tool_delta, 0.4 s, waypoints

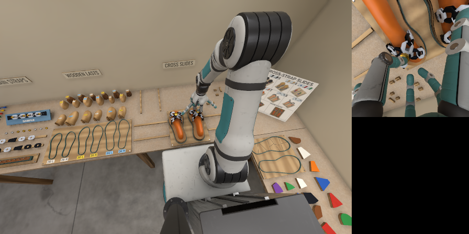R 146 741 497, 0 100 -1, -22 1 97, 34, tips 0 -24 145, 111 -36 131, 15 21 146, -15 21 146, -113 -36 129. Base. Camera 862, 0 87 49, 100 0 0

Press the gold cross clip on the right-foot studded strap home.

R509496456498500500537t500477502i503499497m510514500r490514500l501500500 B500500500
